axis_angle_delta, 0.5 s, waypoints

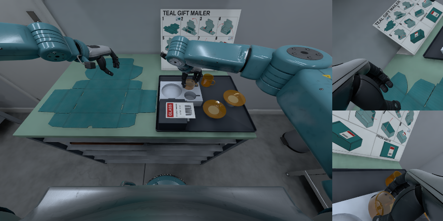R 589 -116 64, 0 0 -100, 57 -82 0, 48, tips 15 16 124, 21 79 125, 4 79 125. L 598 239 138, 19 -7 -98, -92 33 -21, 30, tips 15 -24 124, 21 -69 126, 4 -69 126. Base. Head 0 56. Camera 163 0 450, 56 0 -83, 0 -100 0

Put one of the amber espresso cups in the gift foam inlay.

right position: 0.0 0.0 -0.4; rotation: 0.05 -0.11 0.99 0.7; gripper: 3.4; thumb: 0.1 1.3 -0.2; index: 0.0 -0.9 -0.1; middle: 0.0 -0.5 -0.1
left position: 0.1 -0.1 0.0; rotation: 0.24 0.23 0.94 0.6; thumb: 0.0 0.0 0.0; index: 0.0 0.0 0.0; middle: 0.0 0.0 0.0
base: 0.0 -0.1 0.0
head: 0.1 -0.1
